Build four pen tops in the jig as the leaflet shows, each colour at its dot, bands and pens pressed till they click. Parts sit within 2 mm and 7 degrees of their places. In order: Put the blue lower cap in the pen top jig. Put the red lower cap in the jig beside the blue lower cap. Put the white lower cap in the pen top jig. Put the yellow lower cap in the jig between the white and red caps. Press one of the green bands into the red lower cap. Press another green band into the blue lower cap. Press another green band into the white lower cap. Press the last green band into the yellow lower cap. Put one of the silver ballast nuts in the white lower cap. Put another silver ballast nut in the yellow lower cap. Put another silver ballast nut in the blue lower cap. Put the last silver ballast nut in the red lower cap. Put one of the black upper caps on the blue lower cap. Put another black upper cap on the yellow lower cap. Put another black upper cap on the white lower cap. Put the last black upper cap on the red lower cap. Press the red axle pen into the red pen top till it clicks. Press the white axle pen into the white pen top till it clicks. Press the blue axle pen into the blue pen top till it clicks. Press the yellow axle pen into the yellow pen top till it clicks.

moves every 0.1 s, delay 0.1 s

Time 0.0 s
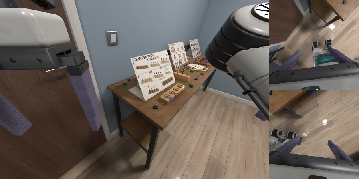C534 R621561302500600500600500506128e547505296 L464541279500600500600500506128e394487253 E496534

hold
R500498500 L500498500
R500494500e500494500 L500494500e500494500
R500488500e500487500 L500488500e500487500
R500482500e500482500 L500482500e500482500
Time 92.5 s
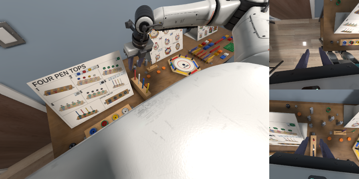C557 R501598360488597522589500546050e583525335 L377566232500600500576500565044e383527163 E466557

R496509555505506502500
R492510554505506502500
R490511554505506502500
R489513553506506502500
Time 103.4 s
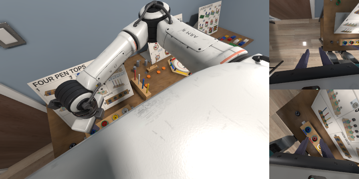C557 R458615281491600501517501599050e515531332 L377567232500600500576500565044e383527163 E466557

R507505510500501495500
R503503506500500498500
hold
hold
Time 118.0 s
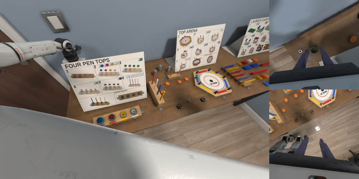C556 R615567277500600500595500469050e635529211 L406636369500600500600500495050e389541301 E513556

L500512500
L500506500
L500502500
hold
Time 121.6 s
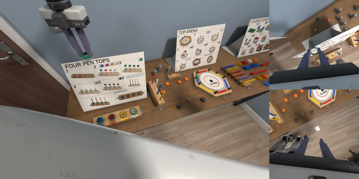C556 R615567277500600500595500469050e635529211 L446568343499600501600501491033e388517297 E513556

L542516470500503499500
L540520468500504499500
L536521465499505499500
L533522463499505499500
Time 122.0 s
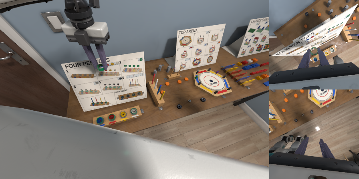C556 R615567277500600500595500469050e635529211 L464576330500600501599501486033e393515302 E513556

L529524461499505499500
L525525460500505500500e515499510
L522529460500505500500
L519533462499505499500
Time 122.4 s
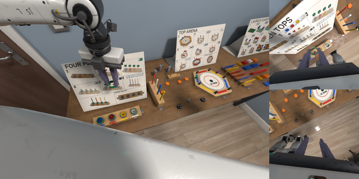C556 R615567277500600500595500469050e635529211 L476586313499600501598501478033e400515307 E513556

L515539467499504499500
L512544473499504499500
L509548479
L506550486500502500500e517524510
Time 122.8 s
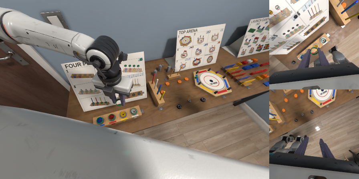C556 R615567277500600500595500469050e635529211 L482604299500600500596500472033e409521313 E513556

Re500498498 L503546492e512522507
L501539496
L500526498
L500515500
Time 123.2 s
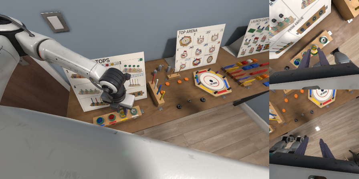C556 R615567278500600500595500469050e635528211 L483624295499600500596500471033e415534316 E513556

L501507501
L500504500
hold
hold
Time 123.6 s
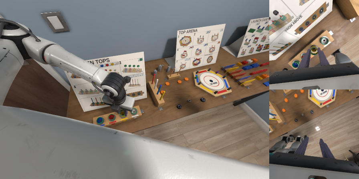C556 R615567277500600500595500469050e635528211 L483626296500600500596500471033e415535316 E513556

hold
L500504500
L500507500
L500509500
L500508500
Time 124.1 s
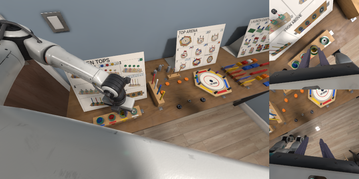C556 R615567277500600500595500469050e635528211 L483628296500600500596500471033e415536316 E513556

L500508500
L500509500
L500509500
L500509500
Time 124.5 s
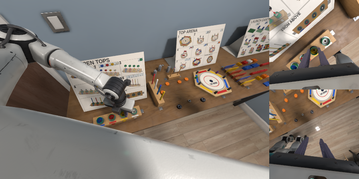C556 R615567277500600500595500469050e635528211 L483632296500600500596500471033e416538316 E513556

L500511500
L500513500
hold
hold
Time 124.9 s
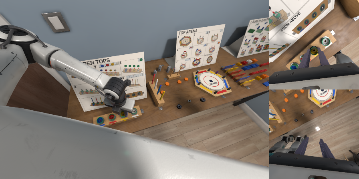C556 R615567278500600500595500469050e635528212 L483632296500600500596501471033e416539317 E513556

L499508500
R500500501 L499504500
L500501500
L500500500500500499517
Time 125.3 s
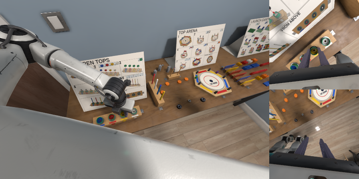C556 R615567277500600500595500469050e635528211 L483632296500600500596501471033e416538316 E513556

hold
hold
hold
hold
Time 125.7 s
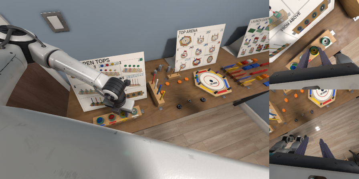C556 R615567277500600500595500469050e635528211 L483632296500600500596500471049e415538316 E513556

hold
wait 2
R498507505500500500480 L500493500
R495516511500499500500 L498486500
R490527518500497500500 L491478504
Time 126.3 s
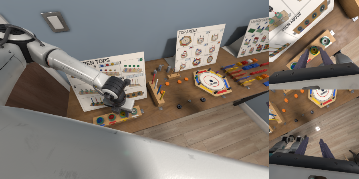C556 R614569279500600500595500469050e635528212 L483630296501600501596500471050e415538316 E513556

R486536524500494500500 L482472508500499500500
R485541529501492500500 L473470511499498500500
R485543530501492500500 L467469514499498501500e459480477
R485543530501491500500e497498529 L464469515500498501500e458481472
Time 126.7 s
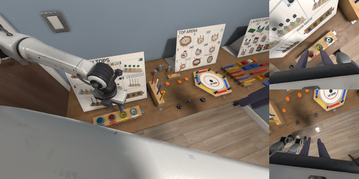C556 R608585290500600499598500478030e635528219 L474617299501600500596499473050e404531311 E513556

R485543531501491500500e496499531 L464469515500498501500e460486469
R485542531501491500500e494503533 L463470515500497501500e462492467
R485543530501491500500 L463470515e467495466
R486542531501491500500 L463470515500497501500
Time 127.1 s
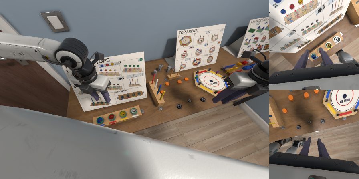C556 R601606304500600499600500493030e632529237 L456602307501600501597499476050e382524293 E513556

R486543531501491500500 L463469515499496501500
R486544530502492501500 L463469515499496501500
R487543528502493500500 L463469515500495501500
R490538522501495500500 L463469514500494501500
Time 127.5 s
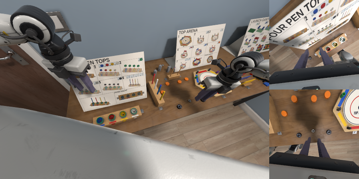C556 R596623316500600499600500504030e628534249 L442590312501600500598499481050e374525283 E513556

R493532515501497500500 L463469514500495501500
R497523508 L463469514500495501500
R500514502 L464470514500495501500
R501507500 L468474512
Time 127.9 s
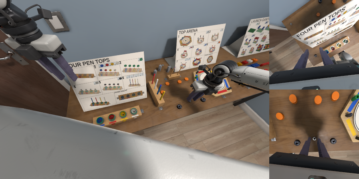C556 R593635321500600499600500508030e623541258 L426576318501600500599499489050e369527273 E513556

R500504500 L473478510500498501500
L481485508
L489491504
L495496502
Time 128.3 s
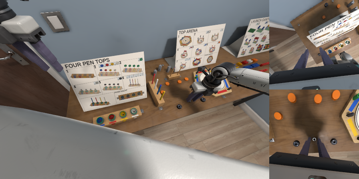C556 R593637321500600500600500508030e623542258 L416568322501600500600499492050e368528271 E513556

hold
hold
hold
R501505501500501500500
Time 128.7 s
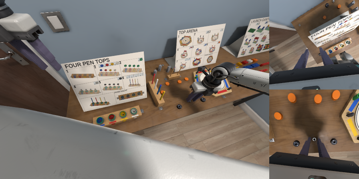C556 R593637321500600500600500508030e623542258 L415567323501600500600500492050e368528271 E513556

R501510501500502500500e498500503
R500508500500502500500e498500503 L500500500
R500503501
hold
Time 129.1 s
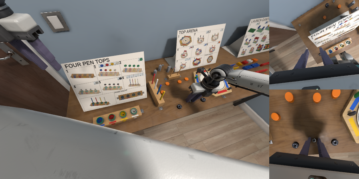C556 R593640321500600500600500505030e622542258 L415567323500600500600500492050e368528271 E513556

hold
R500500500500500500470
hold
hold
hold
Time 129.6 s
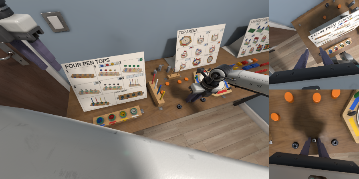C556 R593640321500600500600500505018e622542259 L415567323500600500600500492050e368528271 E513556

hold
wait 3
R500492499
R498484499
R490475497
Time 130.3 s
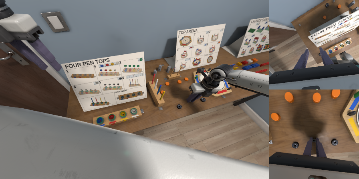C556 R593639321500600500600500505016e622542258 L415567323500600500600500492050e368528271 E513556

R480471493499502500500
R469472490500503500500
R459478487500504500500
R454484485499504500500
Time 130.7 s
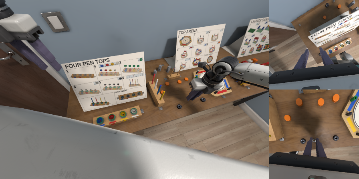C556 R585627319500600501600500503016e623537257 L415567323500600500600500492050e368528271 E513556

R453488485499504501500
R453492485499505501500e487495518
R452494485500505500500
R451496486500505500500
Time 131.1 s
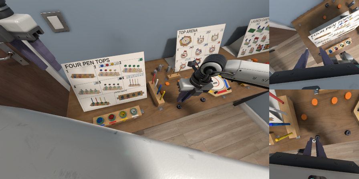C556 R565622312500600500600500496016e619535264 L415567323500600500600500492050e368528271 E513556

R451498487500505501500
R451499489499505501500
R450499490500504501500
R450498491500504501500
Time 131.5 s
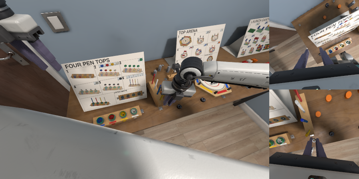C556 R543620306500600500599500488016e609535275 L415567323500600500600500492050e368528271 E513556

R450497492500505501500e464501524
R450497493500505500500e461498523
R450497493500505500500
R451499494500504501500
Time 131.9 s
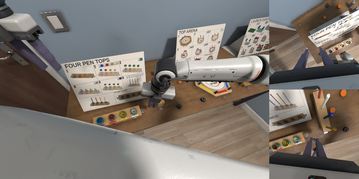C556 R521619303501600500598499481016e592535286 L415567323500600500600500492050e368528271 E513556

R455503495500503501500
R465507496
R475510497
R487511499
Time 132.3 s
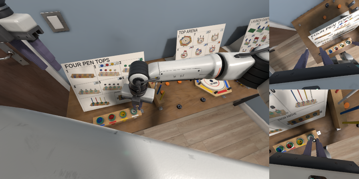C556 R502620300501600500597499476016e575538292 L415567323500600500600500492050e368528271 E513556

R497509500
R500506500
R500504500
R500502500500501500500
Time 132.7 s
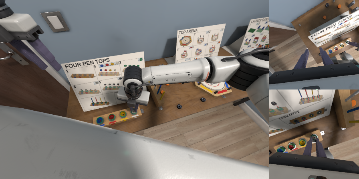C556 R499624300500600500597500476016e572540292 L415567323500600500600500492050e368528271 E513556

hold
hold
R500504500
R500508499
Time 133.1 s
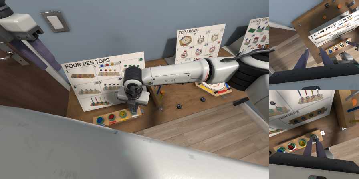C556 R499625300500600500597500476016e572541292 L415567323500600500600500492050e368528271 E513556

R500509499
R500506500
R500504500
R500502500500500500514
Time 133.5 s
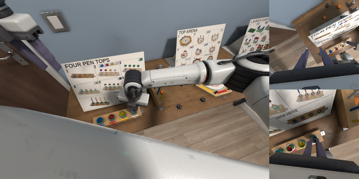C556 R499628300500600500597500476016e572542292 L415567323500600500600500492050e368528271 E513556

hold
hold
hold
hold
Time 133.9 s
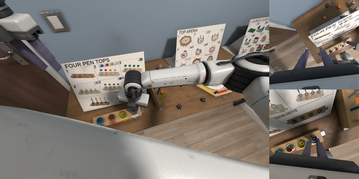C556 R499628300500600500597500476030e571543292 L415567323500600500600500492050e368528271 E513556

hold
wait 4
R500494500 L494503501500500501480
R502488500 L486509503
R510483498 L477520506500499500500
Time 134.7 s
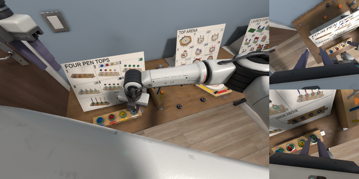C556 R499627300500600500597500476030e571542292 L413568323500600500600500492050e368528270 E513556

R520479496 L471529510500498500500
R532477495 L469535514
R542477493 L471537519
R546478491 L476538525501499500500
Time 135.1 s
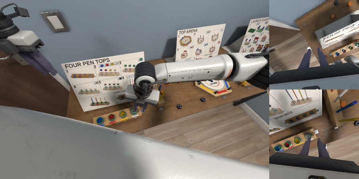C556 R510617298500600500597500475030e581536290 L401581328500600499600500494030e366532265 E513556

R547479491 L482538530
R547479492 L488537534501498501500
R547479492 L492536537501497501500e511492526
R547480491 L494536538501495500500e514491530
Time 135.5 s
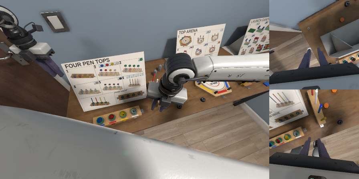C556 R533607294499600500597501475030e606529277 L393600343500600499600500497030e369532273 E513556

R547480492 L495537537501494500500
R547479492499501499500 L495537537501493501500
R547478492 L496538536501492501500
R547479492499501499500e528492456 L496540535502493500500
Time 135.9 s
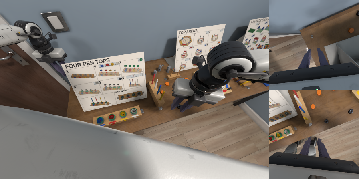C556 R551599291499600500597501475030e618526264 L391614357500600498600500506030e374530284 E513556

R547479492500502499500 L497541531502495500500
R547479492500503499500 L498538524501497500500
R547478492499503499500 L499533516501498500500
R546477492499503500500 L500523509
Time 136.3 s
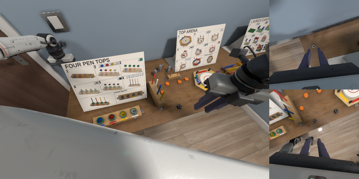C556 R571589287500600501596501472030e630525243 L389631368500600498599500513030e385536298 E513556

R546477491500503499500 L501513504
R546477490500503499500 L501506501
R546477490499503499500 L501504500
R546477491499503499500
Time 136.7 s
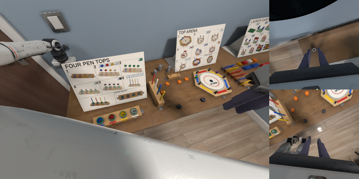C556 R591579283499600501595501468030e634527224 L389637370500600500599500513030e389540301 E513556

R544478491
R540480491500502499500
R534483493
R523488495
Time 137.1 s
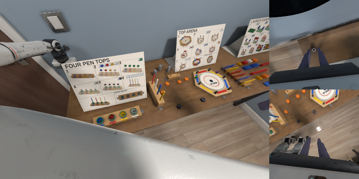C556 R609570279499600501594501465030e635529213 L389637370500600500599500513030e389540301 E513556

R514493497499500499500
R507497499
hold
hold
